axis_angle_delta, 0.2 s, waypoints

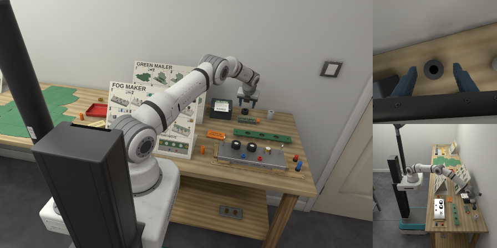R 794 -373 61, 41 -8 -91, -17 -98 1, 62. Base. Camera -433 -248 734, 81 15 -57, 20 -98 3

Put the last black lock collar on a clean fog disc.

position: 0.2 0.2 -1.8; rotation: 0.14 -0.24 -0.96 0.1
base: 0.0 0.0 0.0
